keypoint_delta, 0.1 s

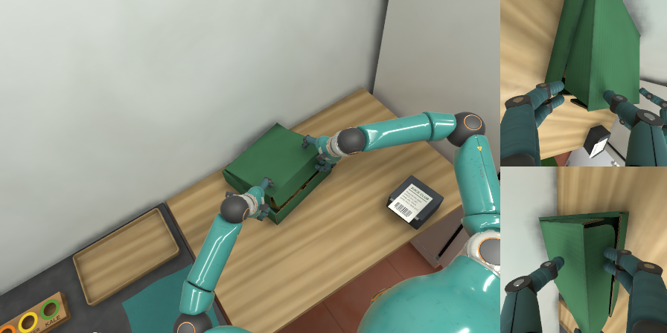R 51 1038 704, -40 82 41, 57 57 -59, 58, tips 0 -38 146, 12 37 147, -12 37 147. L -100 1040 566, 28 79 55, 36 -62 70, 58, tips 0 38 145, 12 -37 147, -12 -37 146. Base. Camera 1189, -12 83 54, 99 15 0

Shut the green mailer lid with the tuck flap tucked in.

R498501502501502499495498505t500500500i500497500m500497500 L500503500498503497502497503t500500500i500500500m500501501
